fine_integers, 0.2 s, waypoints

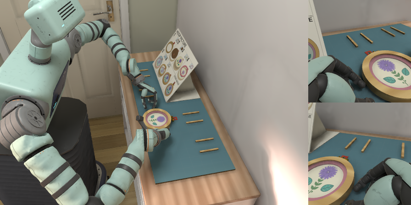R 506 13 28, -27 65 -71, 96 27 -12, 9, tips 13 24 105, 14 54 105, 5 37 63. L 463 166 27, -1 -71 -71, -99 -10 12, 11, tips 12 -23 104, 13 -57 106, 5 -37 62. Base. Camera 508 -733 884, -2 73 -68, 100 4 1
50583,1349,2819,-15027,-18849,-4856,902,1285,2379,10451,1362,5424,10523,513,3659,6287,46311,16588,2714,18657,-16025,6490,1081,1249,-2350,10440,1339,-5723,10607,513,-3658,6243,0,0,0

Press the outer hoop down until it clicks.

50569,1274,2859,-15016,-18850,-4856,936,1299,2389,10452,1260,5521,10523,506,3644,6327,46267,16679,2777,18652,-16035,6490,994,1238,-2343,10496,1245,-5602,10521,507,-3651,6211,3,-3,-3
